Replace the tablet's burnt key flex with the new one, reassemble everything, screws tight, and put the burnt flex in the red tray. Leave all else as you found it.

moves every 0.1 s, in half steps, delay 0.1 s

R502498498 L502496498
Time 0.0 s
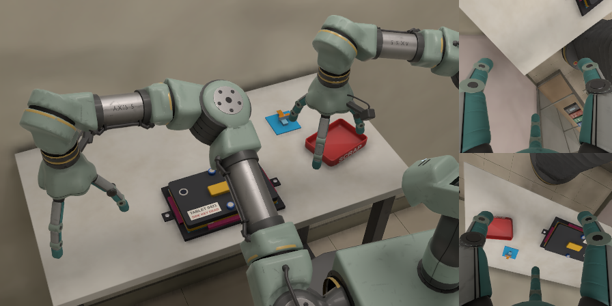C546 R547724475500600500403500475142t500418647i571541647m429541647e616678472 L429720419500600500597500525142t500582647i571459647m429459647e493679441

hold
hold
R504498498
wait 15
B502500505
B509498519
L502498500 B517497537
B524496552
B528496561
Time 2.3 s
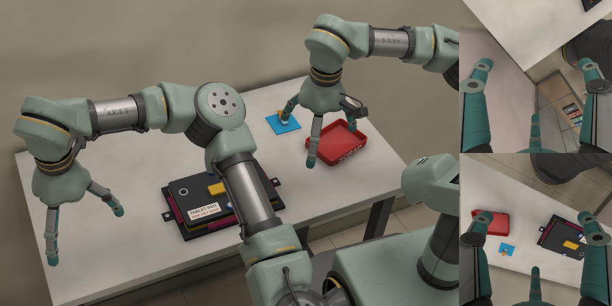C546 R538724477500600500405500468142t500418647i571541647m429541647e604678482 L426719412500600500595500532142t500582647i571459647m429459647e486679438

B530496563
B527496559
B522497549
B515498534
B507499515
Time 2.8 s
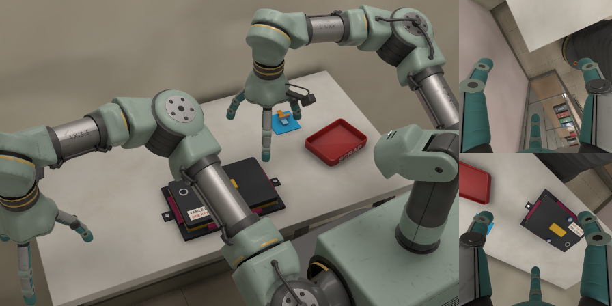C546 R512725481500600500415500448142t500418647i571541647m429541647e579678498 L416720393500600500585500552142t500582647i571459647m429459647e471679432

hold
hold
hold
hold
hold
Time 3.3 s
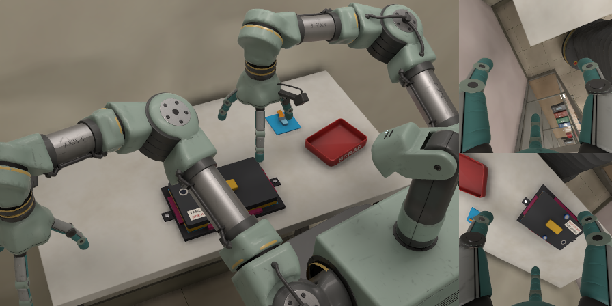C546 R512724480500600500415500448142t500418647i571541647m429541647e579678498 L417719392500600500585500553142t500582647i571459647m429459647e471679432

hold
hold
hold
Rt500507500i494496500m506496500 Lt500492500i493504500m507504500
R502496500500492500500t500512500i490494500m510494500 Lt500488500i489506500m511506500
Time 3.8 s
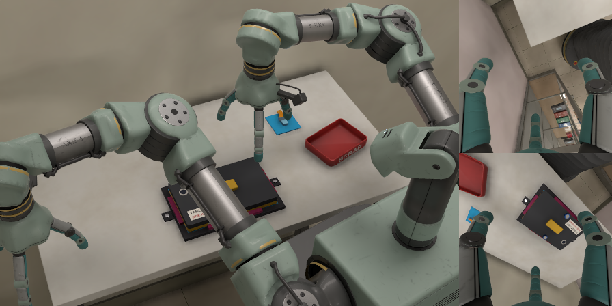C546 R512724480500600500415500448142t500419647i570541647m430541647e579678498 L416720392500600500585500553142t500582647i571459647m429459647e471679432

R502498500500456500500t500511500i490495500m510495500 Lt500489500i490506500m510506500
R502498500500414500500t500509499i491495499m509495499 L502498500t500492500i491505500m509505500
R504498498500386500500t500506500i491495500m509495500 Lt500494500i490506500m510506500
R504496498500376502500t500505500i491494500m509494500 Lt500495500i490506500m510506500
R504498498500374502500t500505500i490494500m510494500 Lt500494500i491505500m509505500
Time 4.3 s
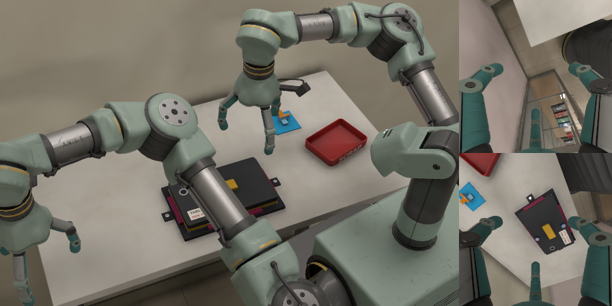C546 R512724480500600500453500412111t500435647i554532647m446532647e579676497 L416720392500600500585500553110t500565647i554469647m446469647e471679432

R504498500500374500500t500507500i490494500m510494500 Lt500493500i490506500m510506500
R504498500500374500500t500508500i490494500m510494500 Lt500492500i490506500m510506500
R502498500500374500500t500508500i490494498m510494498 Lt500492499i490506498m510506498
R502498500500374500500t500508500i490494494m510494494 Lt500491499i490506493m510506493
R502496500500374500500t500508500i490494490m510494490 Lt500491500i490506489m510506489
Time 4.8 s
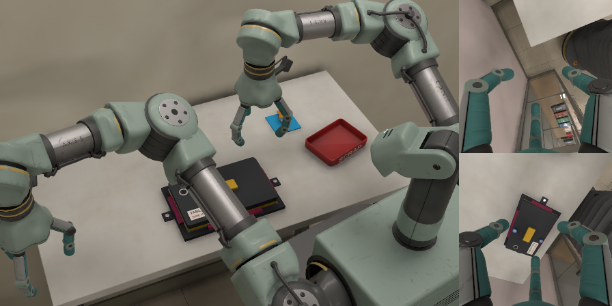C546 R512725481500600500549500413080t500446647i539522646m461522646e580673496 L416720392500600500585500553080t500554646i539478646m461478646e471679432

R504496498500374500500t500508500i489494488m511494488 Lt500491500i489506488m511506488
R504498498500374502500t500512494i490495492m510495492 Lt500488493i490506492m510506492
R504498498500374502500t500512491i491495496m509495496 Lt500488489i491505496m509505496
R504498500500374500500t500511489i493496499m507496499 Lt500488488
R502496500500374500500t500512491 Lt500489493i496502500m504502500
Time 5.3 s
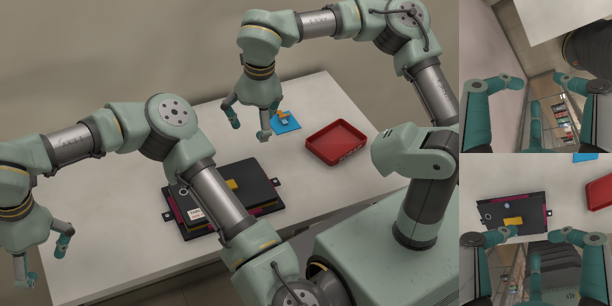C546 R512724480500600500600500494044t500463640i523513633m477513633e581670495 L416720392500600500585500553043t500536638i523487633m477487633e471679432

R502498500500374500500t500509495 Lt500492496
R504498500500374500500t500507498 Lt500494499
R504498500500374500500t500505500 Lt500495500
R504498498500374500500t500496502i496497498m504497498 Lt500504501i495503497m505503497
R508498497500380500500t500502500i500500499m500500499 Lt500498500i499500500m501500500
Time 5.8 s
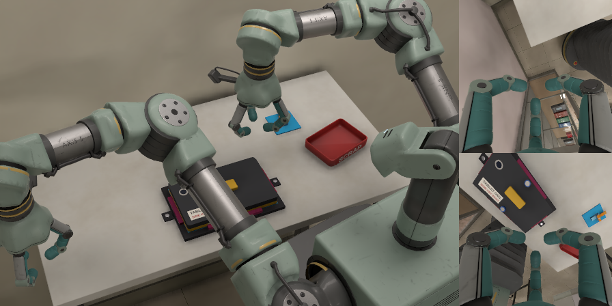C546 R512724481500600500559500580031t500475633i520511633m480512633e581669494 L416720392500600500585500553031t500524633i520488633m480488633e471679432

R530508500500408500500t500503499i501500500m499500500 Li501500500m499500500
R556518502500440500500 Li502499501m498499501
R589530506498458500500
R611536507498460500500e593530546
R623542506500458500500
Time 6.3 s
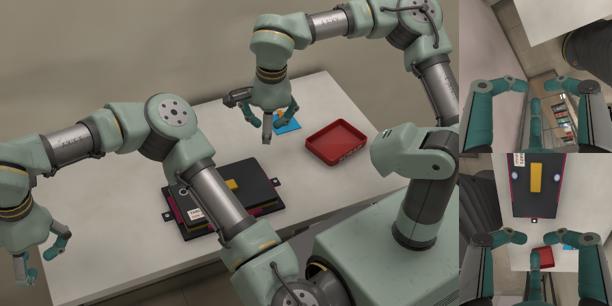C546 R523729481500600500503500600029t500477633i520511632m480511632e593671500 L416720392500600500585500553029t500523633i519489632m481489632e471679432

R625544506500456500500
R623542504500456500500
R617538504500460500500
R594532502500468500500
R568522501500476498500
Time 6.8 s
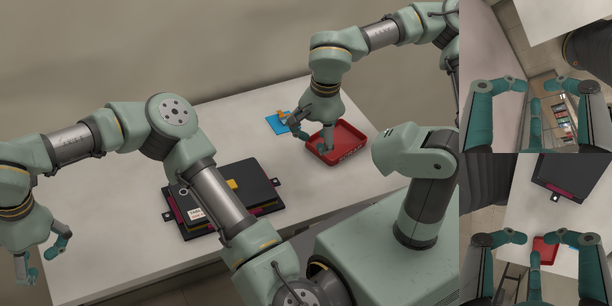C546 R550738483499600500470499595029t500477633i520511632m480511632e619678506 L416720392500600500585500553029t500523633i519489632m481489632e471679432

R538512501500486498500
hold
hold
hold
hold
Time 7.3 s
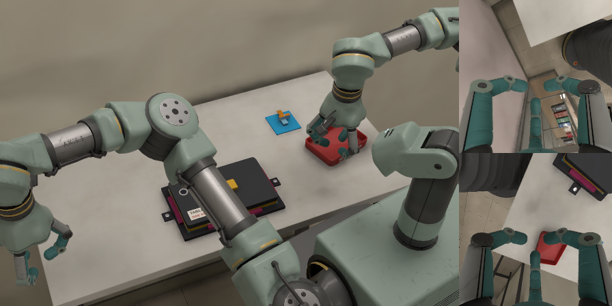C546 R556741483500600500462500592029t500477633i520511632m480511632e623679506 L416720392500600500585500553029t500523633i519489632m481489632e471679432

hold
hold
R502496498 L504496498
R502496496 L504494498
hold
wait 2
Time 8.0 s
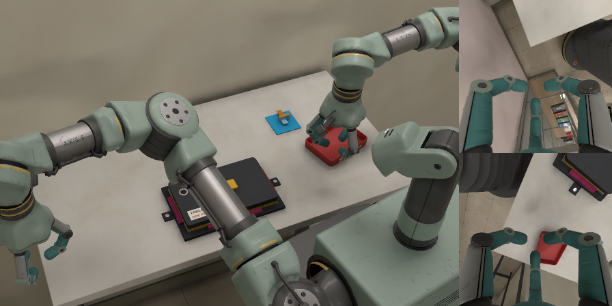C546 R557741483500600500462500592029t500477633i520511632m480511632e623679506 L417719392500600500585500553029t500523633i519489632m481489632e471679432

L502498498
L502498496
L501496492498500500500
L503492488494498502500
L503486482490496503500
L503482478488494503500
L502478472486494503500e492518503
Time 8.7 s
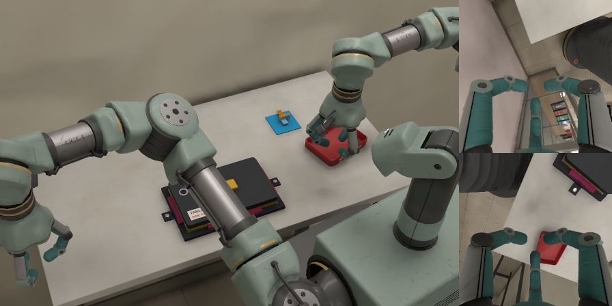C546 R557741483500600500462500592029t500477633i520511632m480511632e623679506 L417717389499600495584504554029t500523633i519489632m481489632e470680432

L506474466482492505500
L507470461478490505500
L509464459474490506500
L511456459472488506500e490532507
L515450459468488508500e486540507
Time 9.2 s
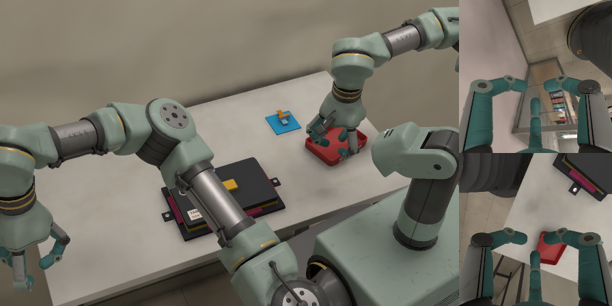C546 R557741483500600500462500592029t500477633i520511632m480511632e623679506 L418710381496597477579517558029t500523633i519489632m481489632e469684433

L519446461464486508500e486540507
L524440464462484509500e491540509
L530434470460484509500e490540507
L534428476459482511500e490544507
L539424483455482513500e490548507
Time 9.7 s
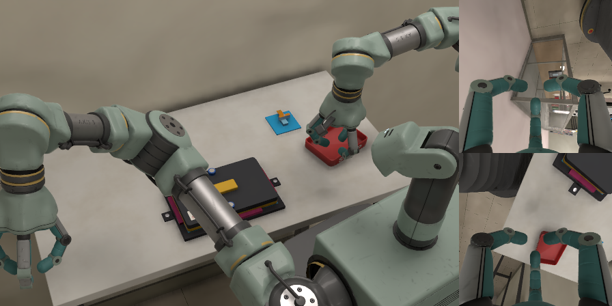C546 R557741483500600500462500592029t500477633i520511632m480511632e623679506 L423698373494588452571537559029t500523633i519489632m481489632e466694434

L546422495453480513500e490552507
L553422507451480513500e495556508
L557422520451480515500e494558506
L562424534449480517500e496560506
L569428547447478518500e496564504
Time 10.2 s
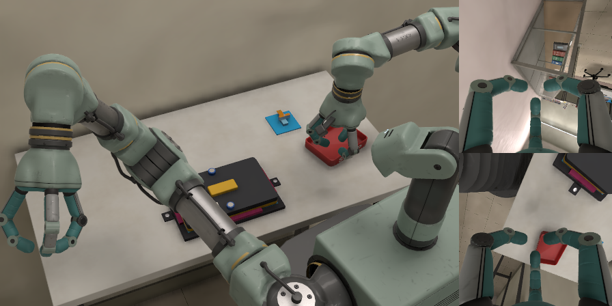C546 R557741483500600500462500592029t500477633i520511632m480511632e623679506 L435678374495560420555569548029t500523633i519489632m481489632e464706436

L574436561445478520500e496568502
L583446575446474528500e496564500
L597456578453464549500e500556500
L607466565467456572500e506534504
L609476549478454588500
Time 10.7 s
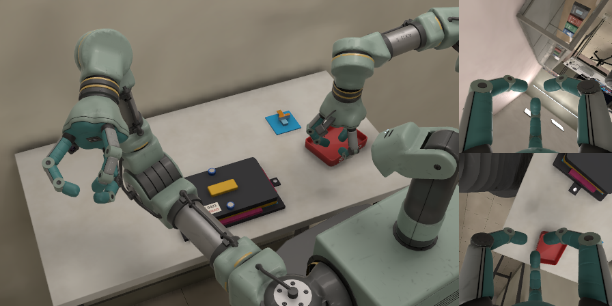C546 R557741483500600500462500592029t500477633i520511632m480511632e623679506 L452666389503527404527593526029t500523633i519489632m481489632e463718436

L605484537482454593500
L605488537482454595500
L615490540480448598500
L646490552481436604500e509474509
L679492570483418605500e508452505
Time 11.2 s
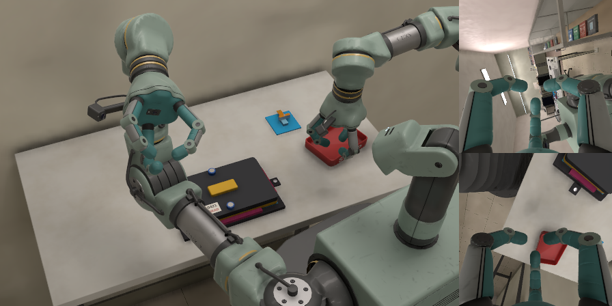C546 R557741483500600500462500592029t500477633i520511632m480511632e623679506 L482663401526522406441581502029t500523633i519489632m481489632e464716437

R502496498 L694504589489406605500e508430503
L683524606493400603500e502426494
L656542618497396598500e499422488
L621560628498394594500e499428486
L585568635502394588500e497430480
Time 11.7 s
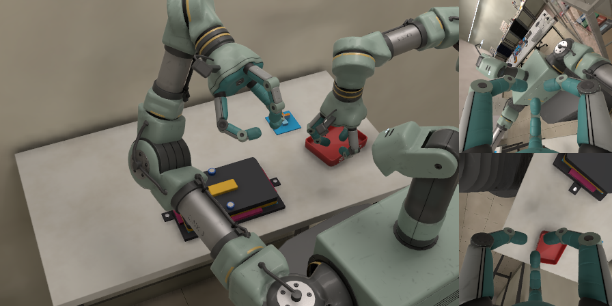C546 R557741483500600500462500592029t500477633i520511632m480511632e623679506 L519668424558549434419523446029t500523633i519489632m481489632e466700437

L549570639504394584500e501432482
L517568637509396580500e503436482
L487558629513398575500
L463542605517414567500
L448522564516438555500
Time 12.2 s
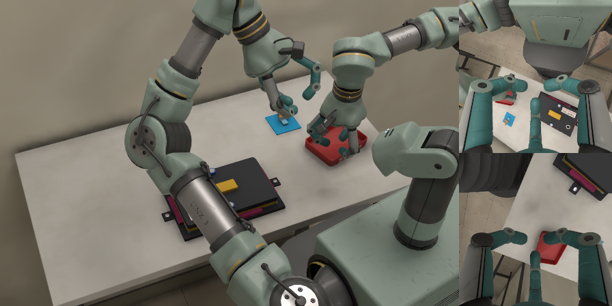C546 R557741483500600500462500592029t500477633i520511632m480511632e623679506 L525686459543589487489490401029t500523633i519489632m481489632e467685432

L446504526513464543500
L450494501508482536500
L451492491506488530500e491440451
L453490487504490526500e491444451
L455488487501490522500e493452454
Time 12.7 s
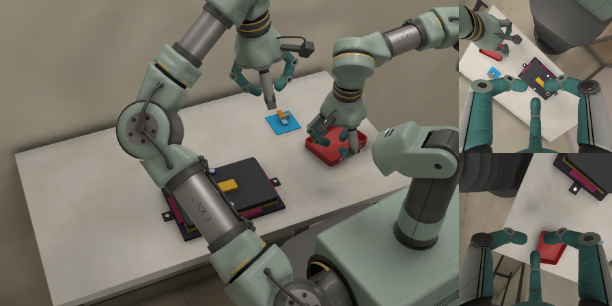C546 R557741483500600500462500592029t500477633i520511632m480511632e623679506 L513687462519598498509496400029t500523633i519489632m481489632e465671421

L457488487501490520500e495460462
L461490487501492516500e498468466
L465490488501492514500e498474468
L469492488501494512500e498478474
L475490490501494510500
